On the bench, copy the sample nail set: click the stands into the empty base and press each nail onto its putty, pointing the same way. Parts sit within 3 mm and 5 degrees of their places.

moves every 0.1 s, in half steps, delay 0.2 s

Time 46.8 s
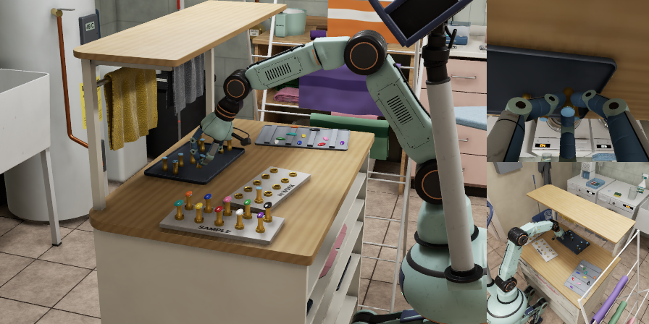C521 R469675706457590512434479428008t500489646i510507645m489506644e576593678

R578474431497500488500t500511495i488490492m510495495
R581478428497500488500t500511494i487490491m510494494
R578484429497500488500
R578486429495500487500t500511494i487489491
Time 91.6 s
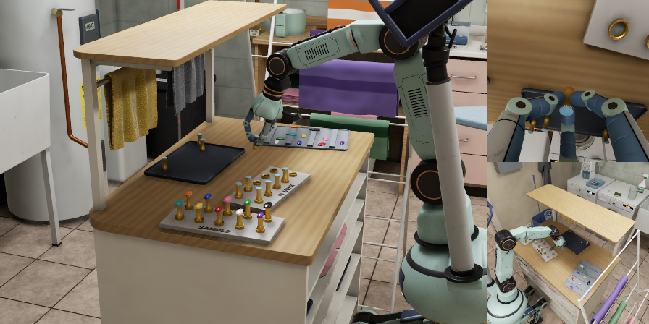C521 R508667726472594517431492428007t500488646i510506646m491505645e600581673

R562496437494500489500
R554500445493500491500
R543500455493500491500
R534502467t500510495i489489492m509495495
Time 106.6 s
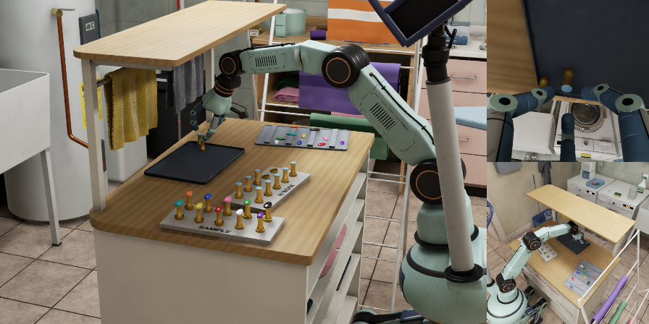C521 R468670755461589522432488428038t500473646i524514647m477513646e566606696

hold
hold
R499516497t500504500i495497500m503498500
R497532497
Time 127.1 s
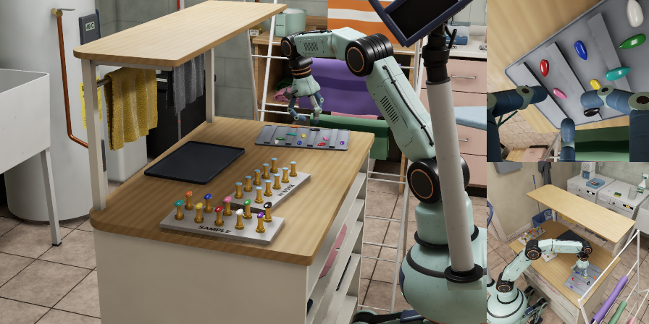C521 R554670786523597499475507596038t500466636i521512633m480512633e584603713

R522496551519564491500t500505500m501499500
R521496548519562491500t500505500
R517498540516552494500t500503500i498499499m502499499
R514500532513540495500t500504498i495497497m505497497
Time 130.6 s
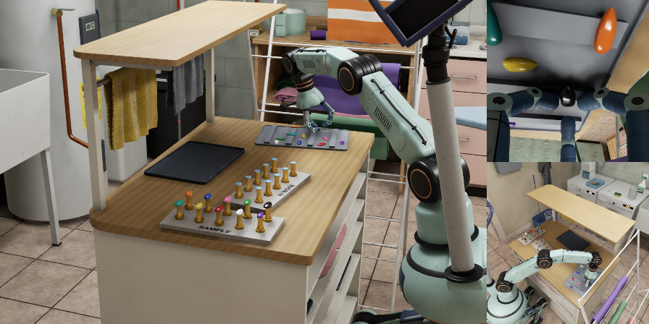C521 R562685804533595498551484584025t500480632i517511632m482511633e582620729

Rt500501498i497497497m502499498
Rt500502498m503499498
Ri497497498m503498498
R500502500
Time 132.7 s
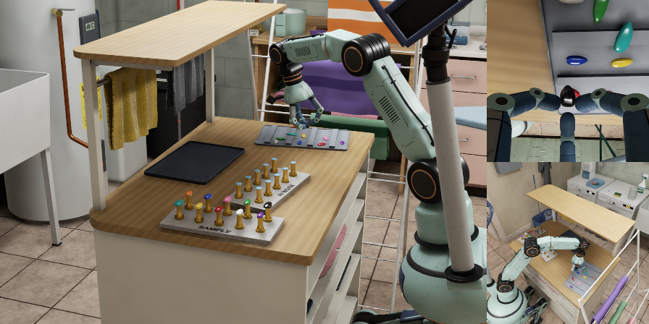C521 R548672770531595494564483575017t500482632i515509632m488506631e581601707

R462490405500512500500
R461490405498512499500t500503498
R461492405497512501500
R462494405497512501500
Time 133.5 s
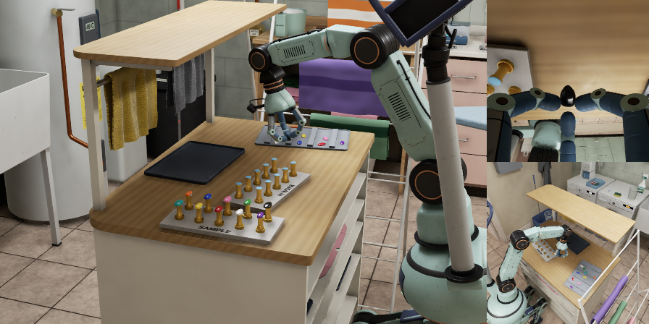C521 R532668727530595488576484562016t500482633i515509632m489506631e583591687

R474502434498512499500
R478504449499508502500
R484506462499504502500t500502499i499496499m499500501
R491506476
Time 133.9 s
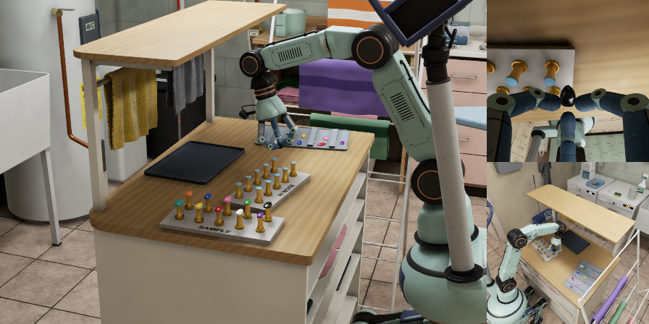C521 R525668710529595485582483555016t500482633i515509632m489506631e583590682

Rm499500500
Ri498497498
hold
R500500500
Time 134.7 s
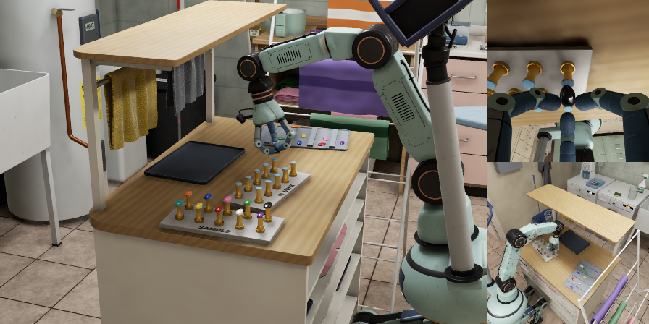C521 R523670706528595485583484554017t500482633i516509633m488506631e582590681

R501514498498504499500
R500510500
R500508500
R500508500
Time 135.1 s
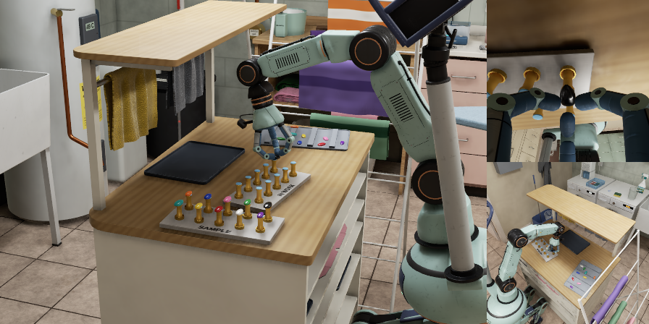C521 R524674706529594482585483550017t500482633i516509633m488506631e581591682

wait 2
Ri498498499
Rt500501500i499499500
Rt500499500i501500500m499501500
R500502500t500496500i503502500m497502500
hold
Rt500498500i502501500m496502501
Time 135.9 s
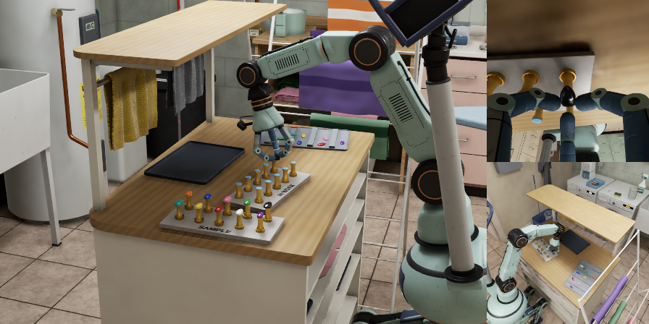C521 R524675706529594482585483550017t500482633i515509633m488507631e581591682

Rm496502501
Rm497502501
hold
R500494500m499501501
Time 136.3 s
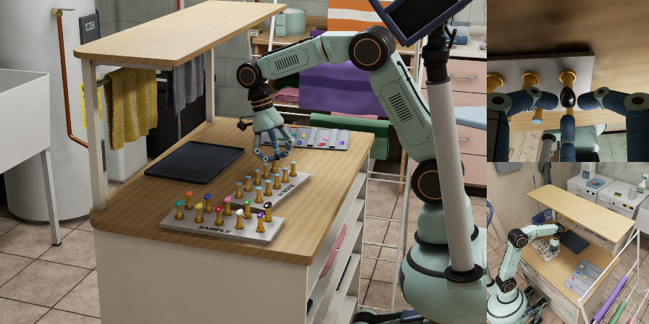C521 R524675706529594482585483550024t500479633i518511633m484509631e581591682

R500486500
R500480500
R500478500
R500486500
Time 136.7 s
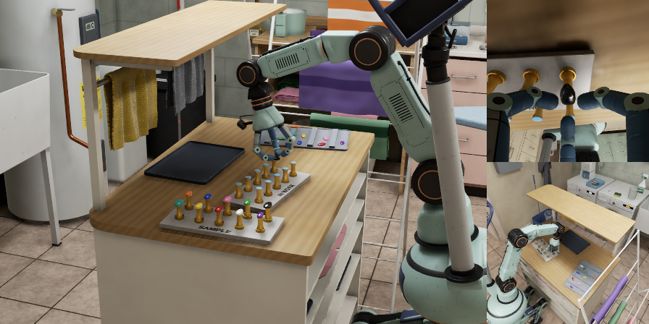C521 R524674706529594482585483550026t500479633i518510633m482510632e581591682

R500496500
hold
hold
R497500503508500512500t500511500i491495500m509495500
R491502505516500524500t500503499i497498499m503498499
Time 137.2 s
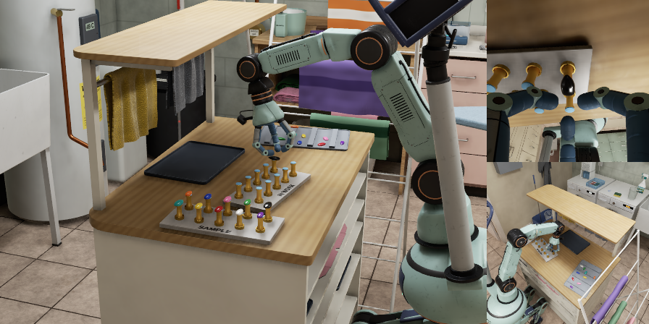C521 R524671706529594482585483550026t500479633i518510633m482510633e582590682

R491502505519500528500t500504500i497498500m503498500
R491504505517500527500t500504500i495497500m505497500
R495508502510500517500t500503500i496498500m504498500
R499512502t500504500i496498500m504498500
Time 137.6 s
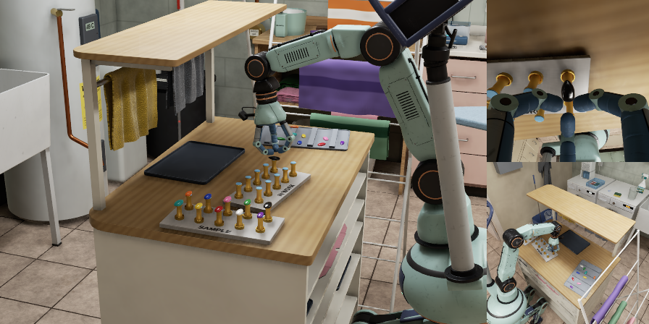C521 R522671707515598491587491548016t500484632i514508632m486508632e588586678

R499514502t500501499i497499498m503499498
R500512500t500504498i495497497m505497497
R501510498t500501499i499499499m501499499
R500510500t500502499i497498498m503498498
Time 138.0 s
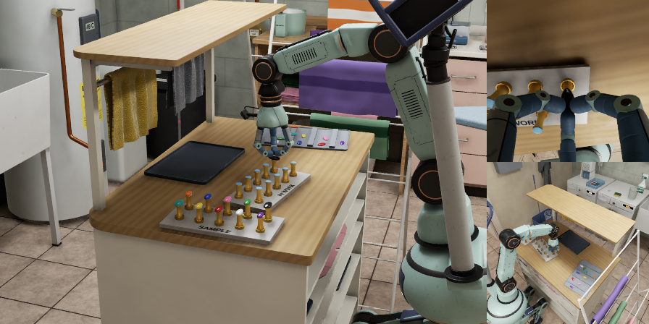C521 R521673707508600495588496548007t500488633i510506633m490506633e591585677

R500508500t500500502i501501502m498501502
Rt500498502i501501502
Rt500500501i499499500m502499500
Rt500501499i497498498m504498498
Rt500501500i497498499
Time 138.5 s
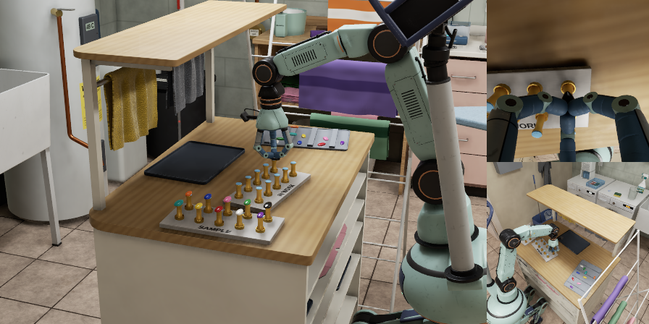C521 R521675707507600495588496548001t500491631i507504630m493504631e591585677

Ri498499499m502499499
hold
R500500500t500498501i502501501m499501500
R500492500t500492502i508505502m493505501
R500482500t500488502i511507502m489507502
R502476505i510506502m490506502
R509480530501496498500m493504501
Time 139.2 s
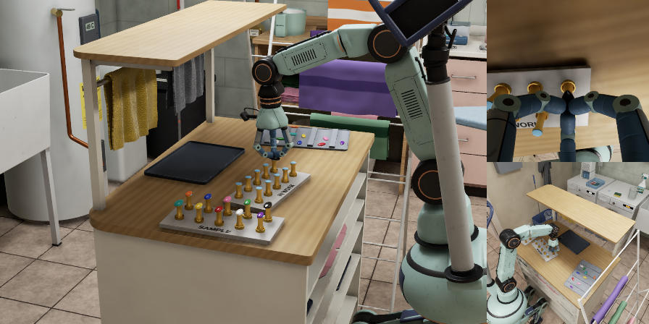C521 R521674707508600495588496548008t500486632i510506631m490506631e591585677

R514486558500490496500t500498500
R520494585499484493500
R523500597500482491500
R525504602498482488500
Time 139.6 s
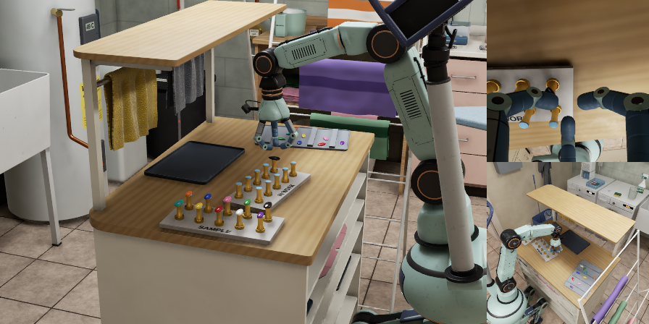C521 R522670714509599496586494551026t500479633i518511633m482511633e591585678

R525506602500484491500
R525510602499484493500
R526510601499484493500
R525512602500486491500
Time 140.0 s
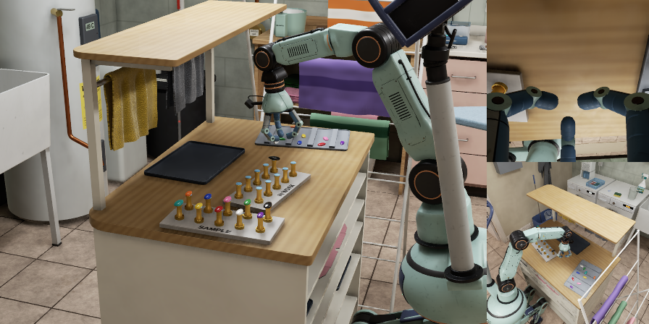C521 R529671739517598496577489563027t500479633i518511633m481511632e584590687

R525512602500486491500
R525514604499484493500
R524514600499484493500
R523516597497484492500
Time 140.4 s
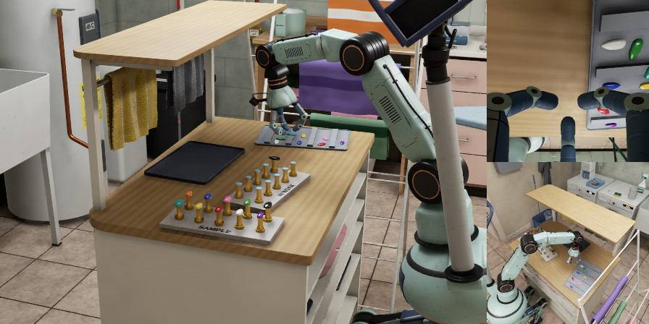C521 R534673762523597496568486572027t500479633i518511633m481511632e579598700

R522516590497484492500
R519516576497486492500
R517514562499488493500
R511514546500492496500
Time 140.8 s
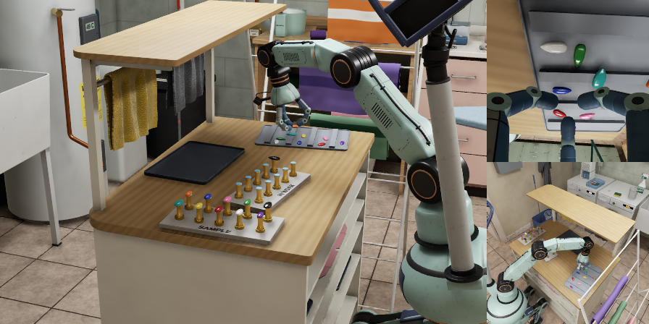C521 R539676783529596496558485580027t500479633i518511633m481511632e575611715

R508510532
R504506517
hold
hold
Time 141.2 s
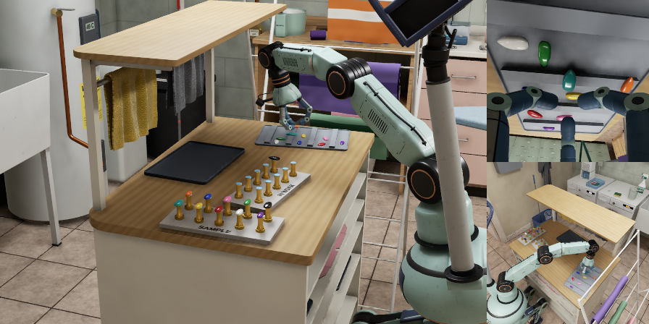C521 R542679792532595497554484583027t500479633i518511633m481511632e574621724

hold
R498512499
R498522499
R498524499
R498522499
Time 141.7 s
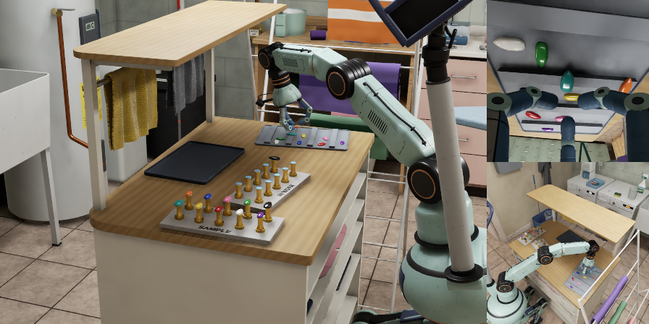C521 R542679792532595497554484583027t500479633i518511633m481511632e573622724

R501518498
R500512500
hold
hold
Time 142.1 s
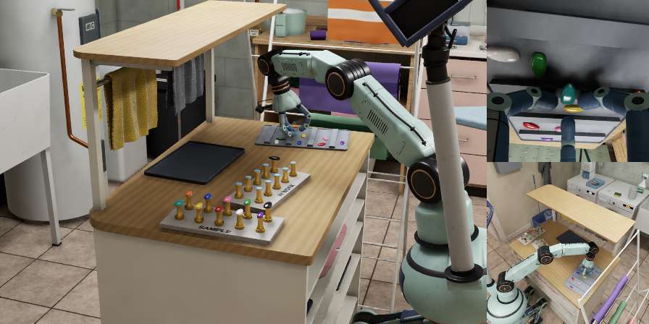C521 R541685792532595497554484583027t500479633i518511633m481511632e573622724

Rt500506500i496497500m504497500
hold
Ri496497500
R500502500t500499500i500499500
Rt500501498i497497497m502499498
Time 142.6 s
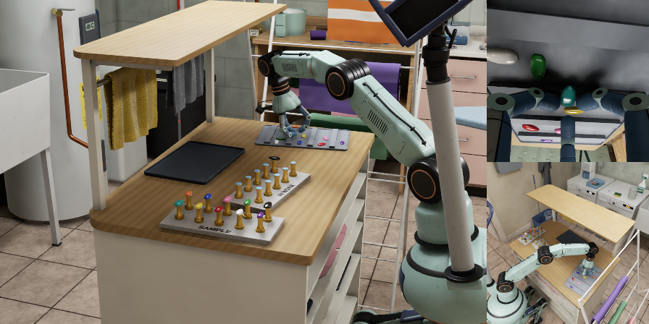C521 R541685792532595497554484583020t500483633i516510633m484509633e573622724

Rt500502498i496497497m502499498
Rm503499498
hold
Ri498496498
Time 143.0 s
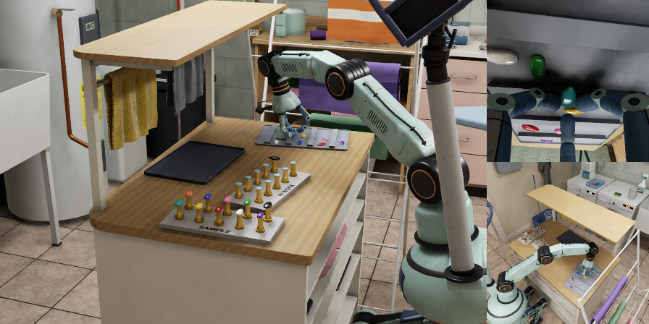C521 R541685792532595497554484583018t500482632i515510632m486508631e573622724

hold
R500500500
R500496500
R500492500
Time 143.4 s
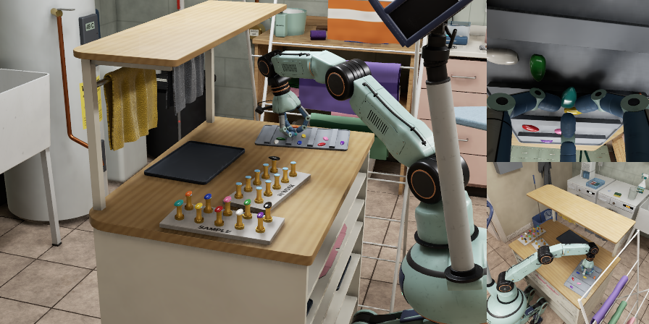C521 R541685792532595497554484583017t500483632i514510632m488507630e573622724

R500484500
R499480497
R496476479
R491474455500502500500
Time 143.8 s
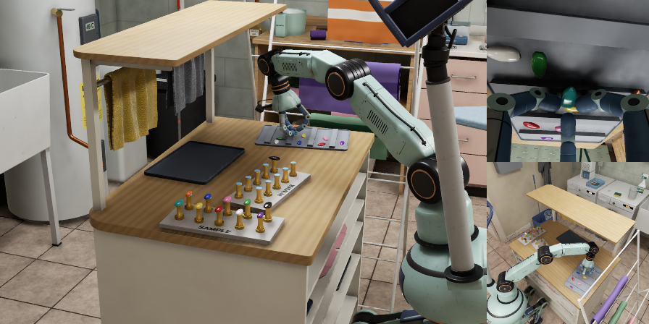C521 R541684792532595497554484583017t500482632i514510632m488507630e573622724

R484474430503504499500
R479476412503508499500i498495498
R477480401502508501500
R477482396502508501500
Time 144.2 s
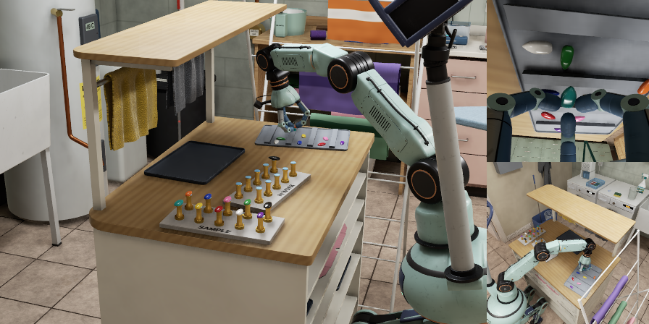C521 R539678783532595498555483582017t500482632i514510632m488507630e574614717

R479484397500508500500
R477488401500506500500
R476490398500506500500
R478490399500506500500
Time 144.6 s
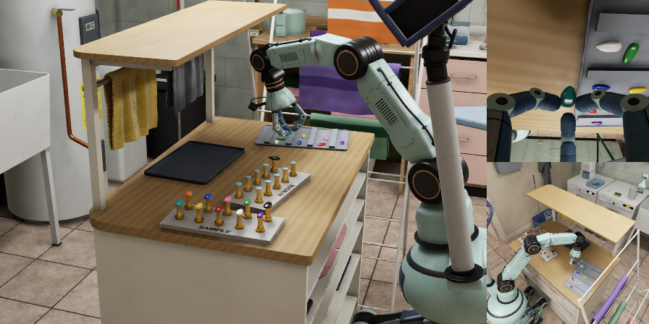C521 R535675763532595498559482578017t500482632i515509632m488507630e576601702

R477490401500506500500
R476492398498506499500
R477494396498506499500
R477494396500506500500
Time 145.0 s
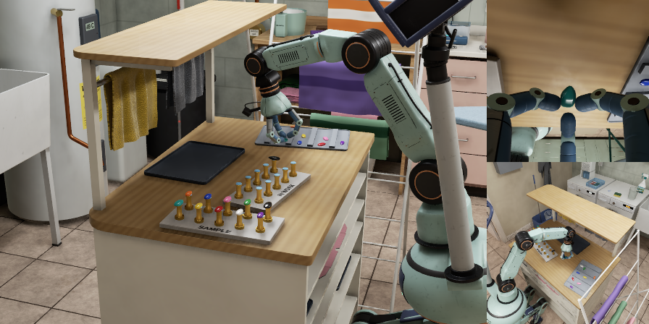C521 R531672741532595498563481576017t500482632i515509632m488507630e579594690

R479492397500508500500
R477492396497508501500
R476494398497506501500
R476494398497506501500
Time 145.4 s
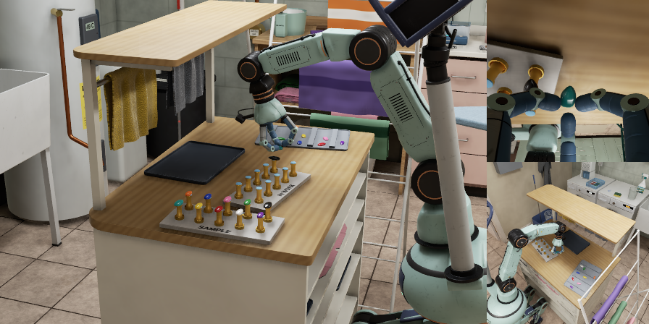C521 R525671715532595496567480572017t500482632i515509632m488507630e581590682

R477494396497506501500
R477494396498506499500
R478494399498508499500
R477496401496508500500
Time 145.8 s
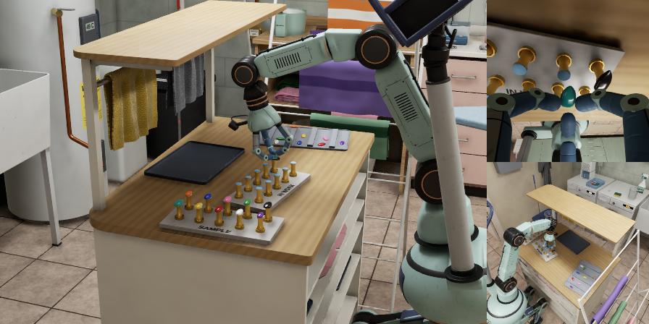C521 R520669692531595494570481569017t500482632i515509632m488507630e583589676

R478498405495508502500
R479498412496508500500
R483500423496508500500
R486502437497506501500
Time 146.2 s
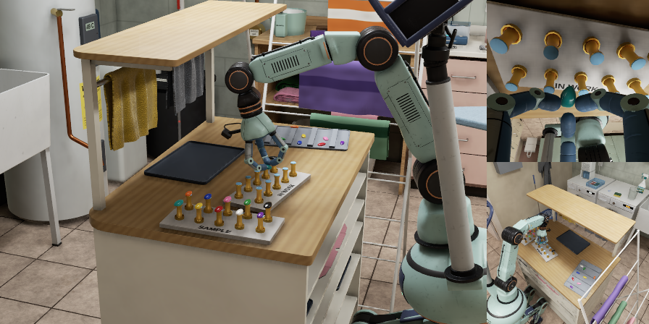C521 R516668670531595491573482565017t500482632i515509632m488507630e581589671

R490504452i499495498
R493506466
R496504483
R498500495497500501500
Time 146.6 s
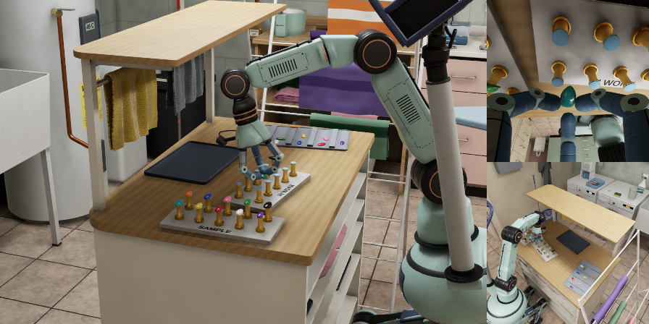C521 R513669656530595489576483563017t500482633i515509632m488507630e578590668

hold
hold
R501512498500508500500t500503498i497497498
R501522498500512500500
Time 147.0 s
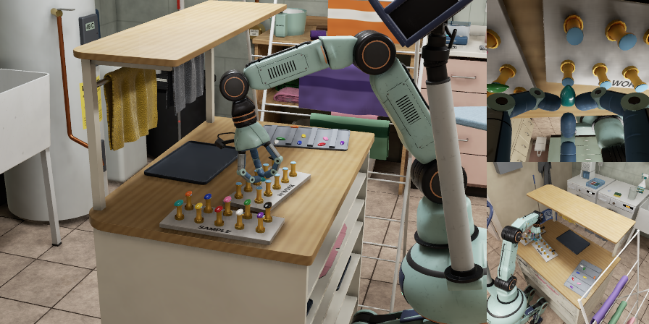C521 R512669653530595488576484563017t500482633i516508633m488507630e578591668

R500522500500512500500
R500516500500510500500
R500512500
R500510500
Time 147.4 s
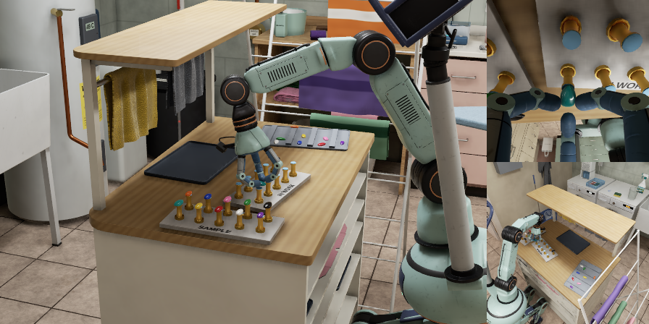C521 R512672653529595486580484557017t500482632i516509633m488507630e577591668

R500508500
R500506500
hold
R499504502
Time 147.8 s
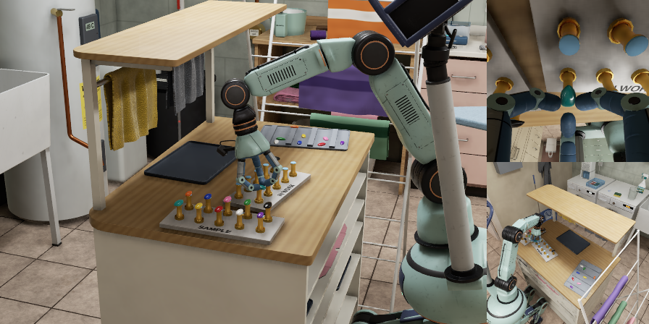C521 R512675653529595485582484556017t500482632i516509633m488507630e577591668

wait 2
Rt500502499i498497499
Rt500501500i499499500
Rt500499500i501500500m499501500
Rt500497500i503501500m497502500
Ri502501500
Ri502501500m496502501
